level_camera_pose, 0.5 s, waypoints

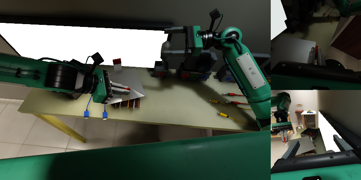R 125 301 435, -98 15 15, 12 -15 98, 110. L -37 389 262, 79 59 20, 26 -3 -96, 7. Camera 545, 0 83 56, 100 0 0
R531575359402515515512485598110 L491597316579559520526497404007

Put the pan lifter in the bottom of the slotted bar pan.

L447597334555562556575493434000
